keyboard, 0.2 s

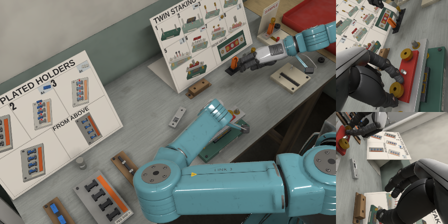R 251 835 795, -47 84 27, -87 -38 -31, 33, tips 15 23 124, 24 71 125, 6 71 125. L 126 894 605, -1 100 1, -8 1 -100, 4, tips 1 -33 125, 29 -59 126, 7 -44 69. Base. Camera 1006, -2 81 59, 100 2 0

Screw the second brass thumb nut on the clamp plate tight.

L> z4 thumb 3 4 0 index -4 -4 0
